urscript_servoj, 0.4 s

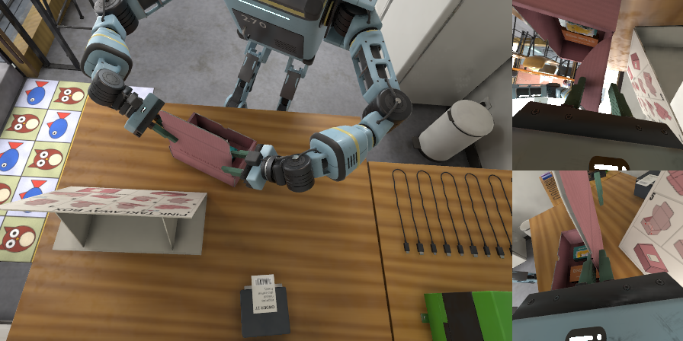R joints 106 32 -71 73 125 -63 -63, 618 -62 165, -1 86 -51, 100 1 0, 7. L joints 113 39 -84 74 -41 61 -71, 618 114 165, 0 -86 -51, 100 0 0, 43. Torso joints 357. Base. Camera 933 274 889, -40 -11 -91, -42 90 8
servoj([1.8464, 0.5641, -1.2332, 1.2796, 2.1810, -1.1007, -1.0919]) # right
rq_move(238) # right
servoj([1.9766, 0.6887, -1.4666, 1.2875, -0.7202, 1.0656, -1.2446]) # left
rq_move(156) # left
set_torso([0.357])
set_base([0.000, 0.000, 0.0000])

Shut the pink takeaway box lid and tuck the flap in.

servoj([1.8443, 0.5630, -1.2335, 1.2804, 2.1820, -1.1001, -1.0947]) # right
rq_move(255) # right
servoj([1.9769, 0.6641, -1.4699, 1.2880, -0.7286, 1.0420, -1.2282]) # left
rq_move(180) # left
set_base([0.000, 0.000, -0.0001])
